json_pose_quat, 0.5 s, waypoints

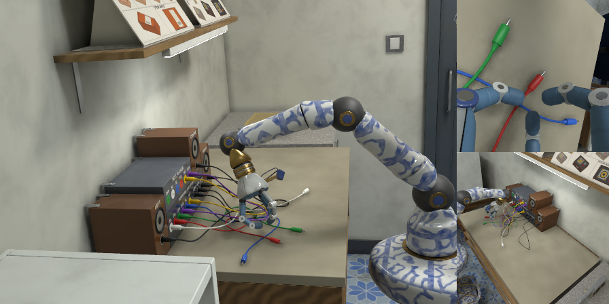R 485 207 43, -46 30 -84, 13 95 28, 24, tips 0 -20 133, 18 10 132, -18 10 132. Base. Camera 76 1474 687, 35 -89 -30, -93 -34 -8
{"arm": {"position": [0.485, 0.207, 0.043], "rotation": [0.242, -0.029, -0.958, -0.152], "gripper": 0.024, "thumb": [0.000, -0.020, 0.133], "index": [0.018, 0.010, 0.132], "middle": [-0.018, 0.010, 0.132]}, "base": [0.000, 0.000, 0.000]}

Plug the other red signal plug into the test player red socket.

{"arm": {"position": [0.473, 0.220, 0.023], "thumb": [0.000, -0.020, 0.132], "index": [0.018, 0.010, 0.133]}}
